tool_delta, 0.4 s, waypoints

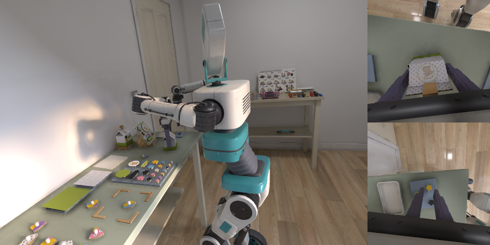R -81 456 1451, 0 100 0, 85 0 -53, 27. L -148 485 1208, 0 100 0, -5 0 -100, 96. Base. Camera 1377, -4 29 96, 99 12 0

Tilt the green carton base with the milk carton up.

R500500500 L501500526500500500500 B500500500
